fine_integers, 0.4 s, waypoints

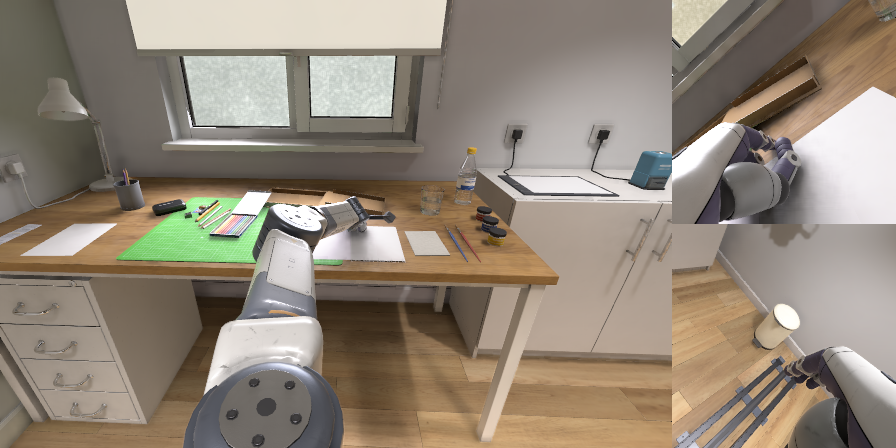R 616 -104 300, 0 0 -100, 100 0 0, 96, tips 15 -12 123, 21 106 124, 4 106 125, -13 107 122, -28 104 102. L 410 943 -14, 12 31 -94, -33 -88 -33, 0, tips 40 -78 93, 15 -111 121, 6 -43 74, -10 -40 67, -21 -38 62. Base. Head 73 26. Camera 77 88 469, 27 86 -43, 96 -29 0
61582,-10441,29974,-22203,-22216,7,9600,1493,-1202,12307,2111,10564,12424,394,10632,12533,-1255,10667,12163,-2815,10435,10223,40983,94282,-1394,-27623,5016,-880,0,4038,-7799,9304,1507,-11143,12132,615,-4348,7434,-972,-4043,6727,-2075,-3799,6179,0,0,0,12722,4486

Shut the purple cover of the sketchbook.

61588,-10465,29993,-22206,-22217,7,9600,1492,-1200,12307,2112,10562,12425,393,10631,12533,-1256,10666,12164,-2816,10434,10224,39318,91896,-1152,-27766,5051,-853,0,4043,-7793,9298,1561,-10567,12420,617,-4348,7424,-974,-4045,6710,-2062,-3794,6185,5,-7,-2,12720,4486
